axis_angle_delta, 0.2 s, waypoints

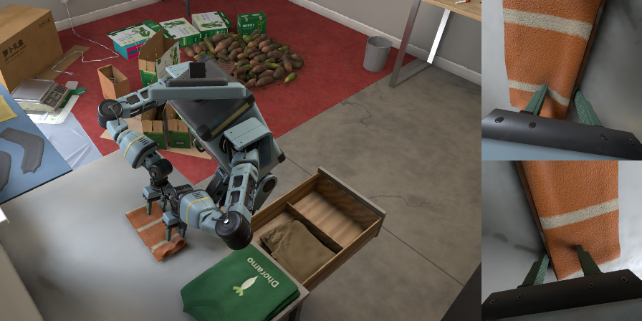R 364 51 195, 22 1 -97, 97 3 22, 54. L 357 213 195, 22 1 -97, -97 -3 -22, 53. Base. Camera 742 1213 1558, -42 -61 -68, -83 55 2

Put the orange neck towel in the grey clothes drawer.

right position: 0.6 0.0 -0.2; rotation: 0.05 -1.00 0.00 1.1; gripper: 5.0
left position: 0.3 0.2 0.0; rotation: 0.15 -0.99 -0.02 0.9; gripper: 5.0
